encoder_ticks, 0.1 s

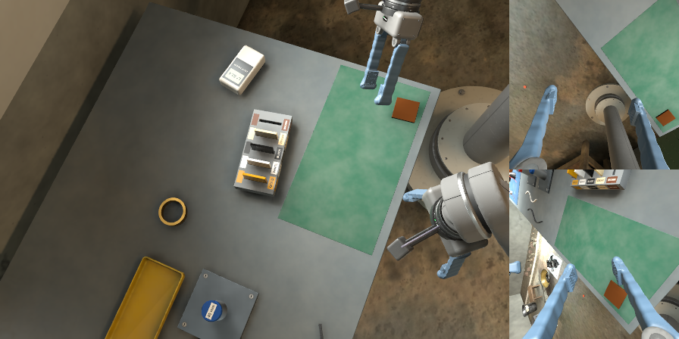R joints 42 47 -70 125 55 -62 101, 468 -45 102, 42 54 -72, 0 -80 -60, 62. L joints 60 49 -62 106 116 -124 95, 504 260 155, 0 0 -100, 0 -100 0, 124. Camera 724 305 962, 4 -31 -95, -94 31 -14
2526,2579,1254,3469,2673,1343,3201,62,2733,2602,1346,3258,3369,636,3125,124

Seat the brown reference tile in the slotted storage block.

2484,2596,1178,3531,2519,1361,3023,62,2733,2602,1345,3258,3369,636,3125,124
